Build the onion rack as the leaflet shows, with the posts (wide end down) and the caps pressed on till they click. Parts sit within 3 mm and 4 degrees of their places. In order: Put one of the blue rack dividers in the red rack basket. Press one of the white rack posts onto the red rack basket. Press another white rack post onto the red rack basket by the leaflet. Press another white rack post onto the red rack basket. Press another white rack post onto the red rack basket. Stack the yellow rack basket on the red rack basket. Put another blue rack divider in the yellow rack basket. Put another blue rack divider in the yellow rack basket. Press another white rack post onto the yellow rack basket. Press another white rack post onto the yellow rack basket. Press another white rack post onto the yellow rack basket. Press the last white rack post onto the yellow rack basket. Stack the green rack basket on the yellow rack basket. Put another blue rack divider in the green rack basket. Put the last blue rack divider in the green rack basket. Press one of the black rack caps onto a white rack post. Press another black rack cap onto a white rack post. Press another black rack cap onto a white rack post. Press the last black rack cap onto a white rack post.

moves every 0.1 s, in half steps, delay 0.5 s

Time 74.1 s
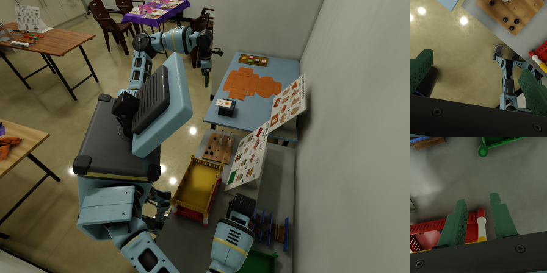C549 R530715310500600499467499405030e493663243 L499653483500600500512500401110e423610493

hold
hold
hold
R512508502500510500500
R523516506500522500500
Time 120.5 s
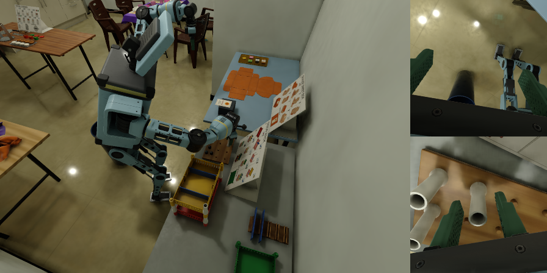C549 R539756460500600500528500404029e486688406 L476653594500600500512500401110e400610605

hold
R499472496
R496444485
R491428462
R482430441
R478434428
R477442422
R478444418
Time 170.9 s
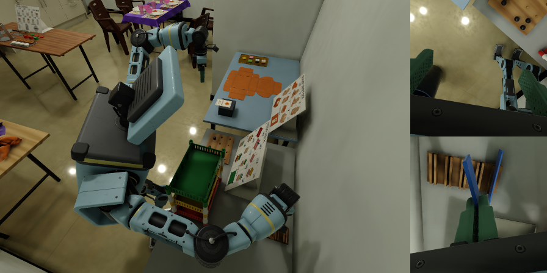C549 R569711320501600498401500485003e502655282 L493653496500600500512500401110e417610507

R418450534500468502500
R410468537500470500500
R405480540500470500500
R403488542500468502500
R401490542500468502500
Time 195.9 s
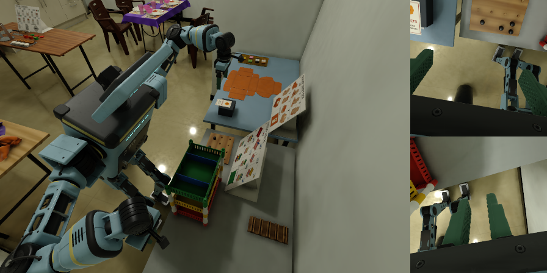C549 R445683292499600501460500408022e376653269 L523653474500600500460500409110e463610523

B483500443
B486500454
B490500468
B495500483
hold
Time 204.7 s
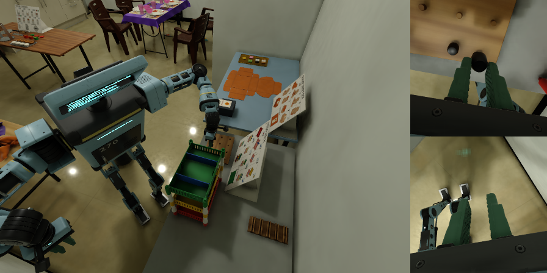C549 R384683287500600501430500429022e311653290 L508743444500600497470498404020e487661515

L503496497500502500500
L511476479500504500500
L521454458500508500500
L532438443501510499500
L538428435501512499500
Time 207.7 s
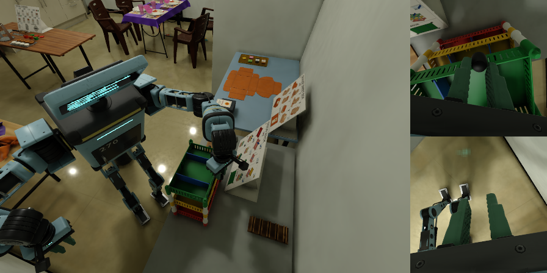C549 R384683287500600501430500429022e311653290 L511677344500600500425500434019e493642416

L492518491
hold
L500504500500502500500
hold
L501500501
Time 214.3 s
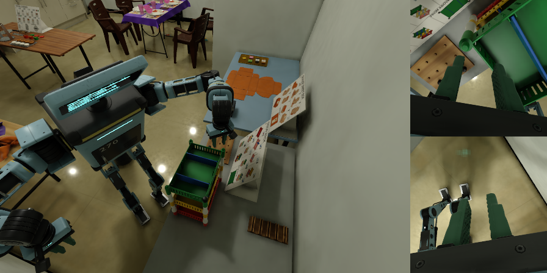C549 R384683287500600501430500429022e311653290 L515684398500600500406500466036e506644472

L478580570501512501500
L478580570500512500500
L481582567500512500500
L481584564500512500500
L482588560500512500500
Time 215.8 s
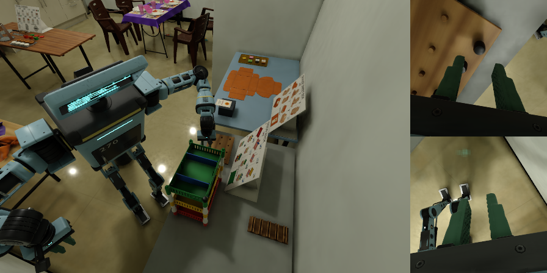C549 R384683287500600501430500429022e311653290 L501752446500600502400500499036e489663512

hold
hold
hold
hold
L499500499
hold
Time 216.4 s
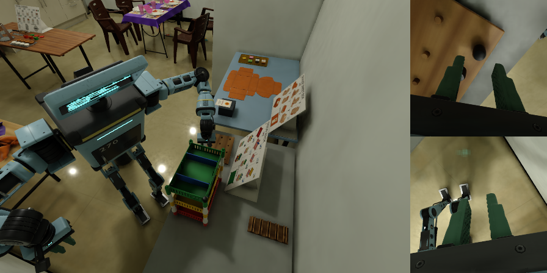C549 R384683287500600501430500429022e311653290 L501756446500600502400500500036e490664511

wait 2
L500516500497500503500
L500534500496502504500
L500544500
L500544500499500501500
L500534500
L500520500e509500486
Le505496493
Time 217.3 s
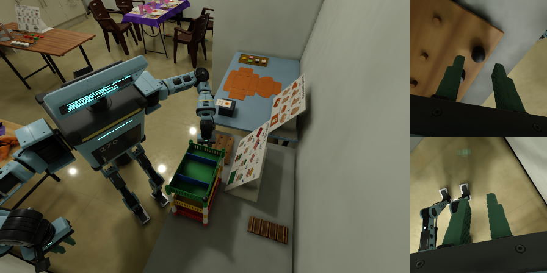C549 R384683287500600501430500429022e311653290 L500759446499600500400499500036e490664511

L501500499
hold
L500500500500500500463
L500500500
hold
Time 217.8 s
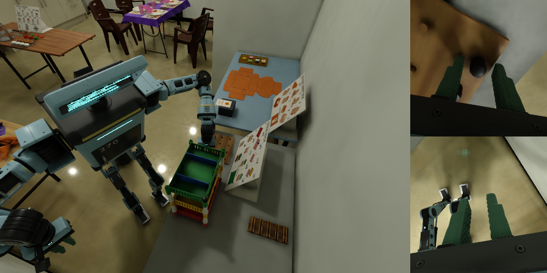C549 R384683287500600501430500429022e311653290 L500767446498600499400498500036e492666507

hold
hold
hold
L503472494500496500500
L505440487500490500500
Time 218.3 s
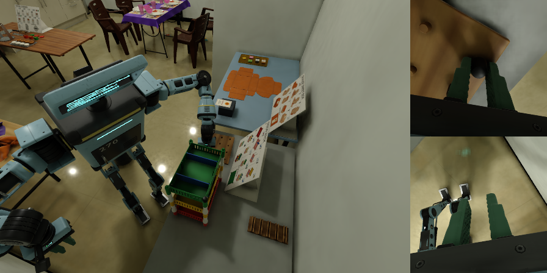C549 R384683287500600501430500429022e311653290 L500767446498600500400498500019e492666507

L508418473500486500500
L514412462500484500500
L517410454501482499500
L517412448501482499500
L519414447501482501500
L522414447501480501500
L522414447500480500500e524482458
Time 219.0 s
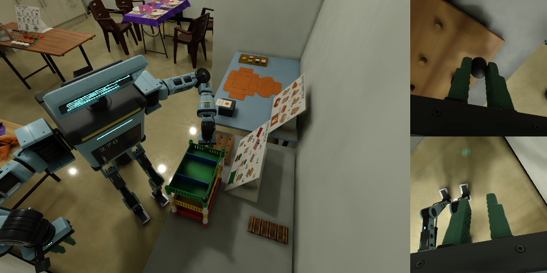C549 R384683287500600501430500429022e311653290 L502753442499600499400499492019e491663509

L519414447501482499500e524476458
L519412447501482499500
L519414447500482500500
L519414447500482500500
L520414446500482500500
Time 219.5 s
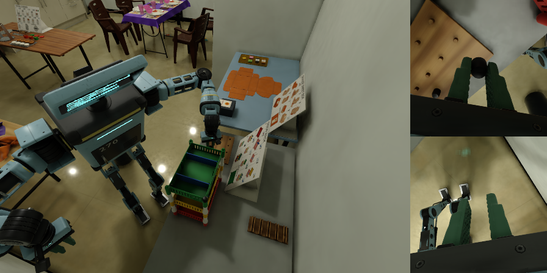C549 R384683287500600501430500429022e311653290 L508729427499600499403499474019e497660501

L520414446501482499500
L520414446501480499500e514462441
L521416443500480500500e511460435
L521424443499482499500e508464432
L517456448500486497500e505478444
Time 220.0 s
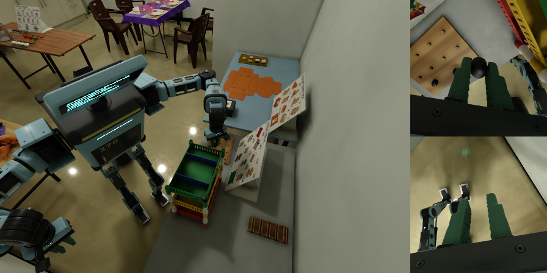C549 R384683287500600501430500429022e311653290 L513705413499600499409499458019e503654487

L514484459499490499500e503488456
L509510478500494500500e502498476
L504516493
L500510500
hold
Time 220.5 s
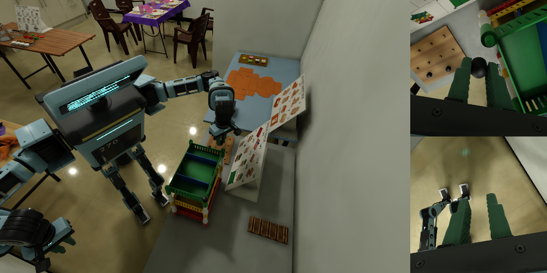C549 R384683287500600501430500429022e311653290 L519684397500600499418499443019e506645470

hold
hold
hold
L503502497
L504502496500498503500
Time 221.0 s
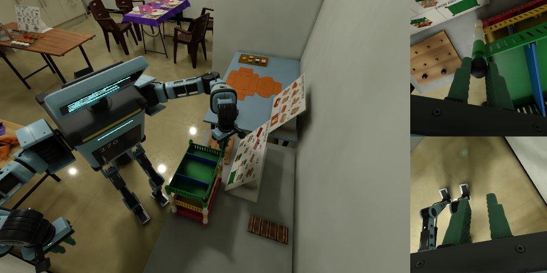C549 R384683287500600501430500429022e311653290 L521685393500600500420500440019e506645468

L504504496
L501504499
L500508500
L500510500
L500512500
L500512500
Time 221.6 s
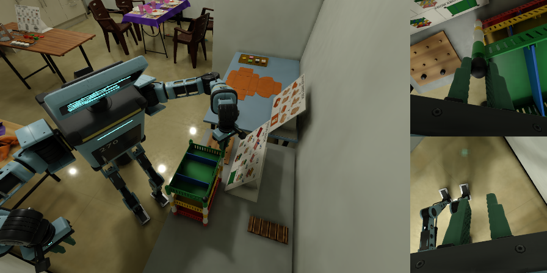C549 R384683287500600501430500429022e311653290 L521686393499600500421499439019e506645467

L501512499
L501512499
L500512500
L500512500
L500516500
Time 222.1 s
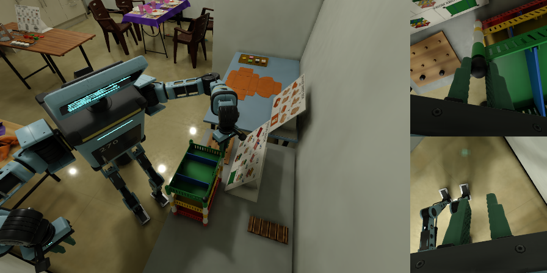C549 R384683287500600501430500429022e311653290 L521689393499600500421499439019e507646467

L500520500
L501524499
L501502499500500500500
L501502499501500501500
L501502499
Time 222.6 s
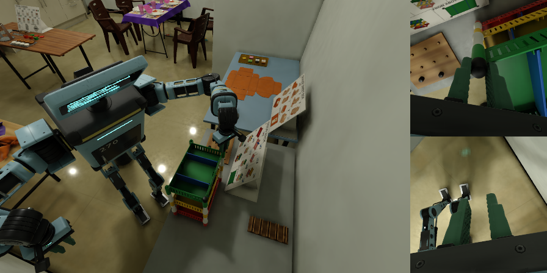C549 R384683287500600501430500429022e311653290 L521690393499600499421499439019e507647467

hold
hold
hold
L500502500501500501515
hold
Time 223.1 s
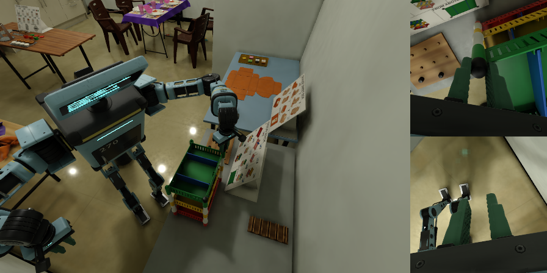C549 R384683287500600501430500429022e312654290 L522690393499600499421498439019e507647467

hold
hold
L500498500
L498478504
L497454511
L492478538
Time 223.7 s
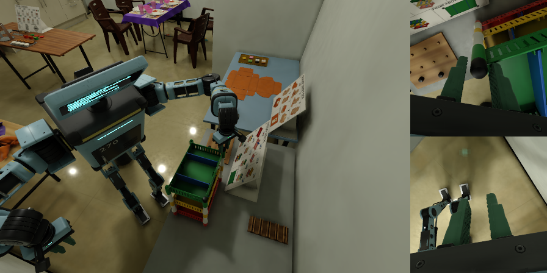C549 R384683287500600501430500429022e311653290 L522691393499600499421498439034e507647467

L486530565500500500503
L484564577
L486574576
L483574573
L483574570
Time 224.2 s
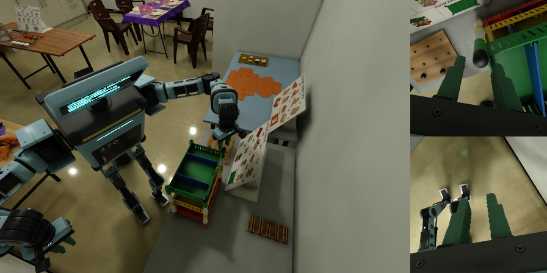C549 R384683286500600501430500429022e311653290 L520685396499600499421499439034e506646470

L485574572
L485574572
L485574572
L485574569500502500500
L485574569
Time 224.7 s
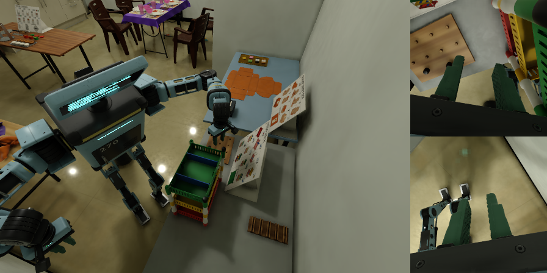C549 R384683287500600501430500429022e311653290 L516704416499600499421499439037e501655492

L485574569
L485576569
L485578566
L488582560
L488584555
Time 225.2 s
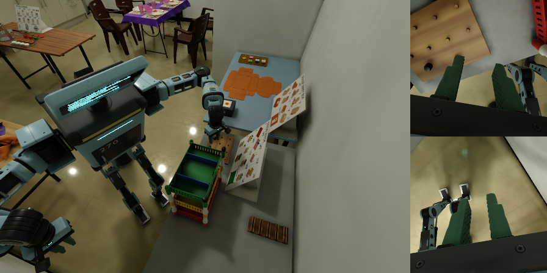C549 R384683287500600501430500429022e311653290 L511724436499600500420499440037e491660510

L490574539
L495560524
L500542511
L500528503
L500512500
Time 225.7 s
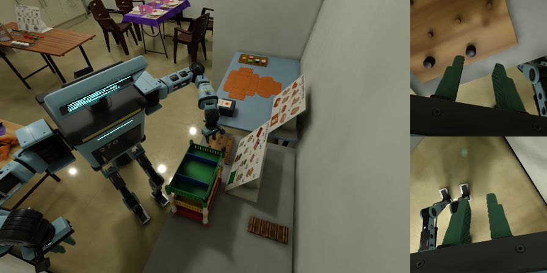C549 R384683287500600501430500429022e311653290 L507746454499600500420500440037e483660519

hold
L500500500
hold
hold
L500512500500498500500
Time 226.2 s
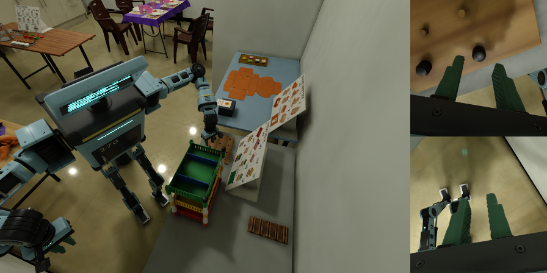C549 R384683287500600501430500429022e311653290 L506757457500600500420500440037e484661518

L500528500
L501538499
L501542499
L499532499
L500520500
hold
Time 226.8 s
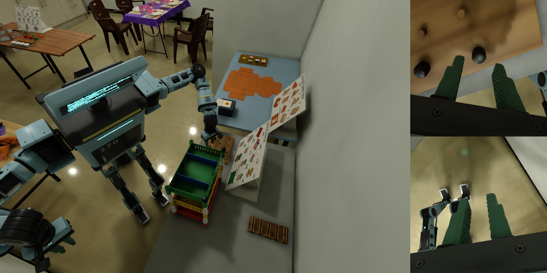C549 R384683287500600501430500429022e311653290 L506760457500600500420500439037e485662517

L500502500
L500500500500498500463
hold
hold
hold
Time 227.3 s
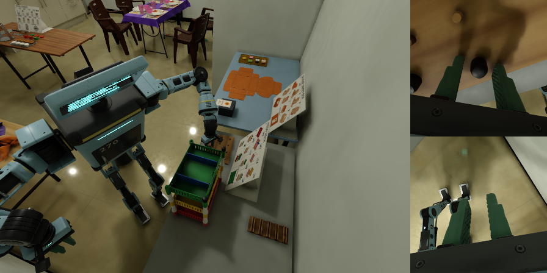C549 R384683287500600501430500429022e311653290 L506767457500600500420500439037e487664514

hold
hold
L499470499
L497438497
L495414494500502500500
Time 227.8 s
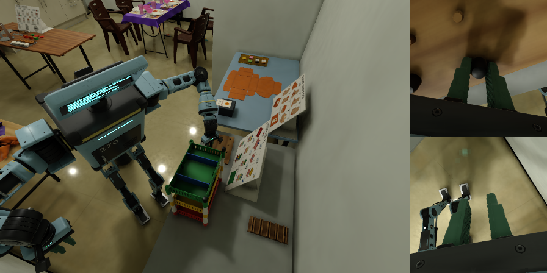C549 R384683287500600501430500429022e311653290 L506767457500600500421500439020e487664514

L488404490
L482402484
L478404477
L470408468
L465410462
L459416456
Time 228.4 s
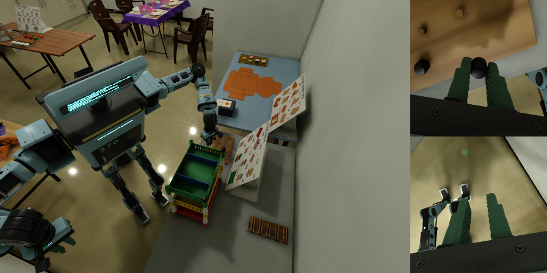C549 R384683287500600501430500429022e311653290 L505750455500600500421500439020e482659520

L455422452
L451428447503500500500
L448432444
L447432443
L447434443e552488430
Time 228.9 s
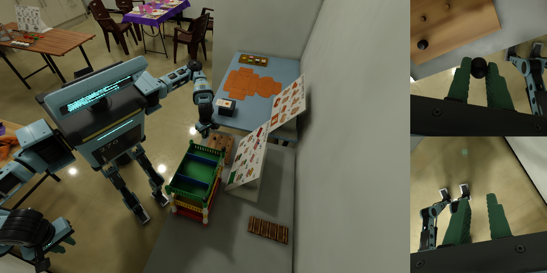C549 R384683287500600501430500429022e312653290 L497725446500600500421500439020e482658520

L447436443e550480418
L447432440500502500500
L450438437
L452442430501500501500
L456448423
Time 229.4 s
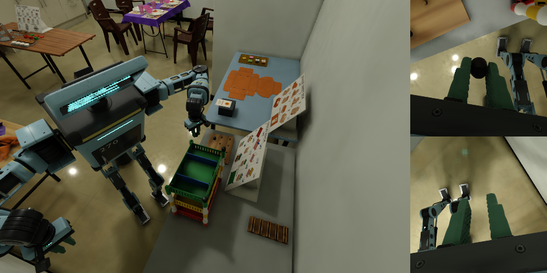C549 R384683287500600501430500429022e312654290 L483706430500600500421500439020e494658506

L459454418500500500500
L464462411
L468470407500500500500
L474478404
L478484400e484478400
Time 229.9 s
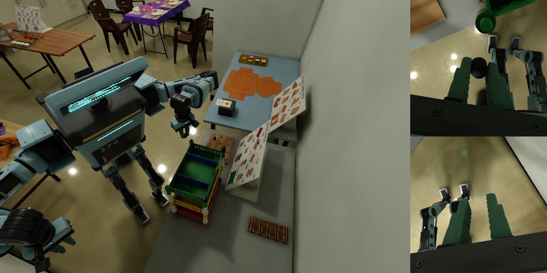C549 R384683287500600501430500429022e312654290 L470689411499600501421500439020e506650477

L484490398e478482406
L487496398e472488408
L488500396e469496411
L490500395e464494414
L491506396e461496419
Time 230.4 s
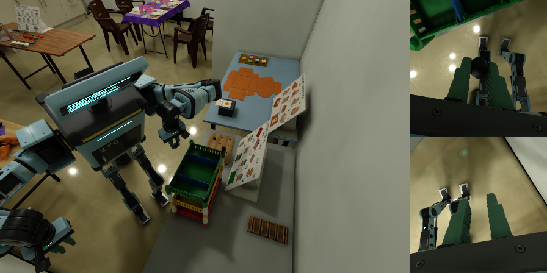C549 R384683287500600501430500429022e312654290 L462681385499600502421500439020e505643446

L491504399
L493512419
L496520443
L500522470
L500520489
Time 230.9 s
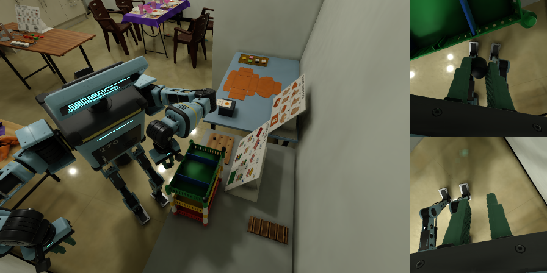C549 R384683287500600501430500429022e312654290 L460681357499600502421500439020e497641422

hold
hold
hold
L503498500
L504496496499502501500
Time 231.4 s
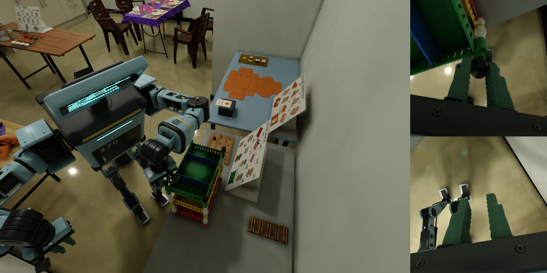C549 R384683287500600501430500429022e312654290 L458686344499600501421500439020e491643412

L506496495497500503500
L503502497
L500506500500500500500
L500510500
L500510500
L500512500
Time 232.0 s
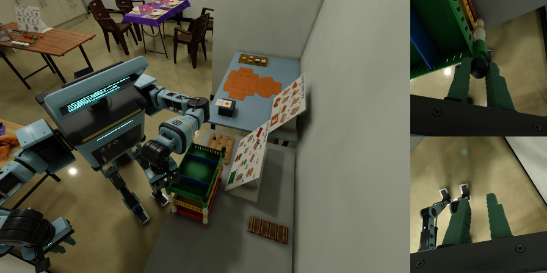C549 R384683287500600501430500429022e312654290 L459685343498600500420499440020e491643412

L500512500
L501514501
L501512501
L500512500
L500510500
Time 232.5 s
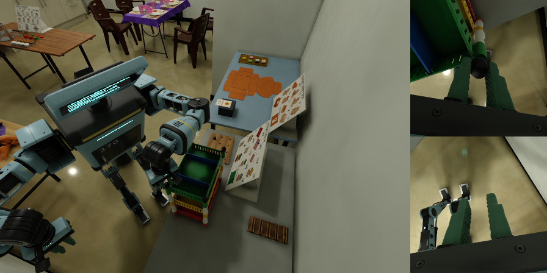C549 R384683287500600501430500429022e312654290 L459687343498600500420498440020e492644412

L500514500
L500518500
L501522501
L501526501
L501500499
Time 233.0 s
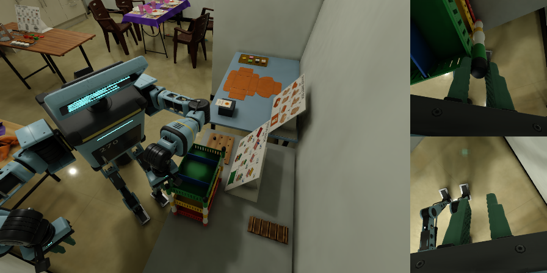C549 R384683287500600501430500429022e312653290 L459690343498600500420498440020e492646412

hold
hold
hold
L501502501500500500500
hold
L501502501501500501514
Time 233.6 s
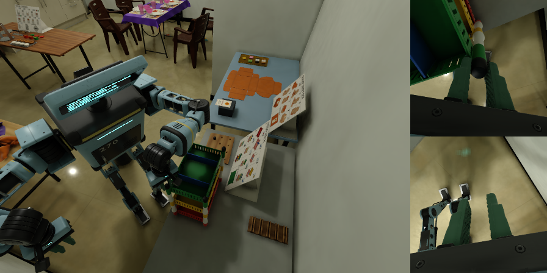C549 R384683287500600501430500429022e312654290 L459690343498600500420499440020e492646412

hold
hold
hold
L500484503
L503458506
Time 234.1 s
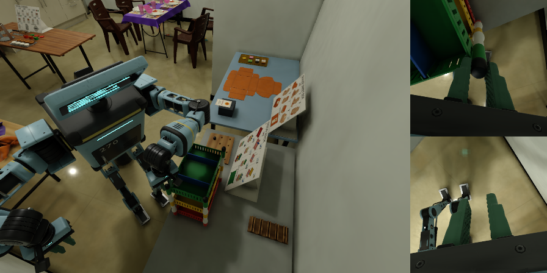C549 R384683287500600501430500429022e312654290 L459690343498600500420498440021e492646412

L516444520
L539454548500500500503
L560472570e541478577
L566488580e542472592
L565496582e539486595
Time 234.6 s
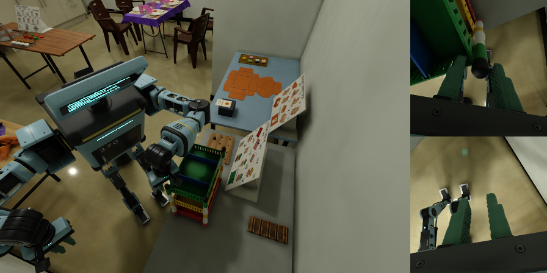C549 R384683287500600501430500429022e312654290 L459688343498600500420498440034e492644413

L565500582
L566500580
L568498582501500499500
L565502582
L563506583
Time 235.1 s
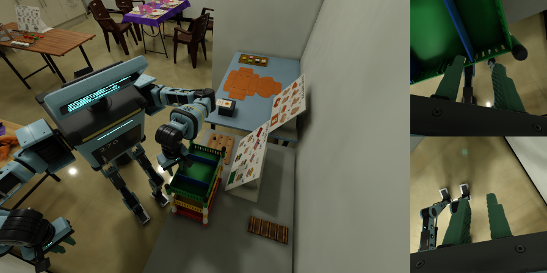C549 R384683287500600501430500429022e311653290 L472679360498600499420498440037e501639433

L561512583e505512591
L556518584
L552526585
L546536585
L541544585
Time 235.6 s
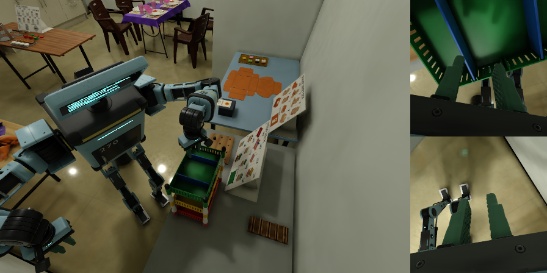C549 R384683287500600501430500429022e311654290 L490679382498600500420499440037e507644458

L532552582
L527558579
L521564579
L516570576
L511572574
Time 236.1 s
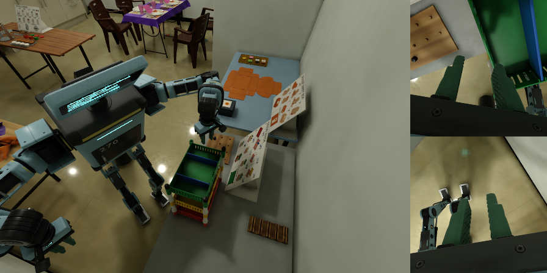C549 R384683287500600501430500429022e311653290 L503686406499600500420499440037e504650483

L510572573
L510572573
L513572573499500501500
L513572573
L513572573
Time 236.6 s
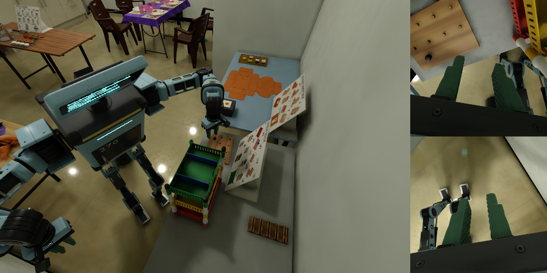C549 R384683287500600501430500429022e311653290 L509704428499600501420500440037e494657505

L510572573
L510572573499498499500e462500535
L512572571e466502528
L512572571
L512574571
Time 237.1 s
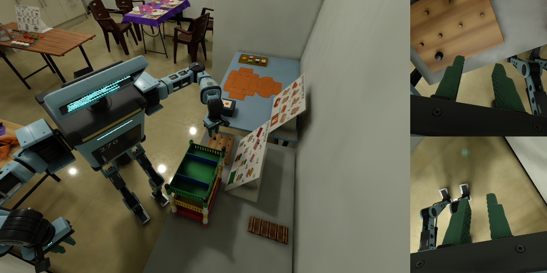C549 R384683287500600501430500429022e311653290 L512724449499600500420499440037e482658520

L510572564
L507562546
L505546526
L502530511
L500516503
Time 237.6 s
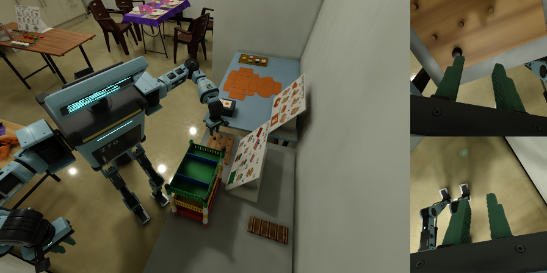C549 R384683287500600501430500429022e312654290 L514743469499600500420500439037e474657527

L500506500
hold
hold
hold
L501516499
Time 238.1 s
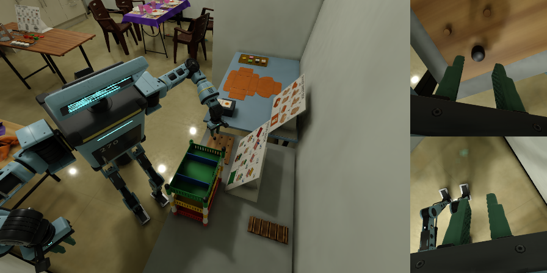C549 R384683287500600501430500429022e312654290 L515756478500600500420500440037e475658526

L503532497497498500500
L503542497
L503542500
L500532500
L500518500
L499508501
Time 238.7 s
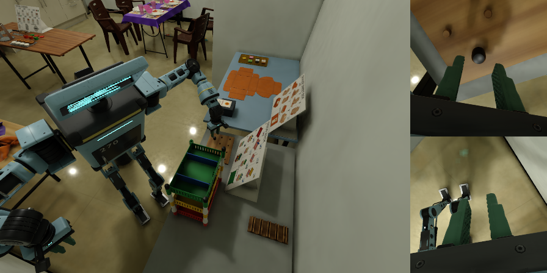C549 R384683287500600501430500429022e312654290 L515759478500600500420500440037e477658525

hold
hold
L499502501500500500463
hold
L500502500
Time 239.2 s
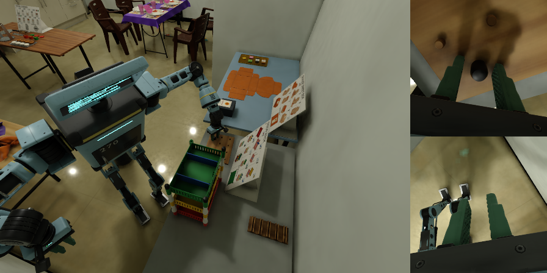C549 R384683287500600501430500429022e312654290 L516767478500600499421499439037e480660522

hold
hold
hold
L500472497
L496438493e472490526
